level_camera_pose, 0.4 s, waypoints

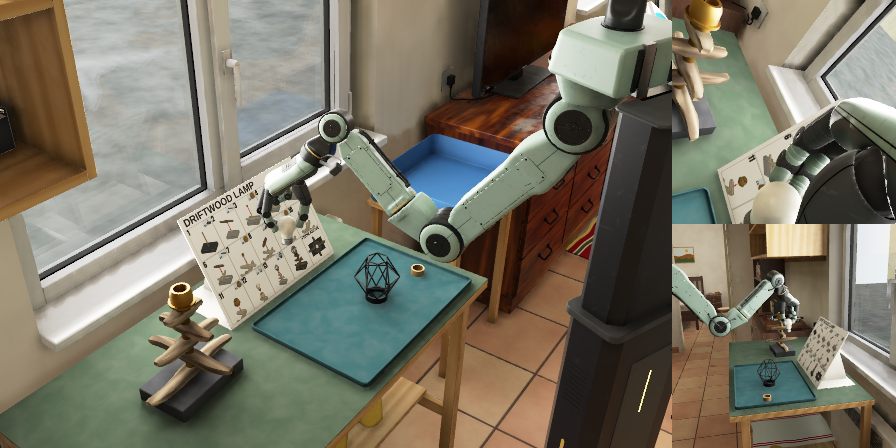R -120 921 1497, 1 100 0, -100 1 -9, 37, tips 20 27 148, 30 84 150, 8 83 149, -13 52 67. Base. Camera 1196, 0 53 85, 100 0 0
R470730624501600500400501491037t500500500i500500500m500500500r500500500 B500500500

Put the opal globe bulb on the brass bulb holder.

R443721600501600500405501470023t501510498i499495499m500494498
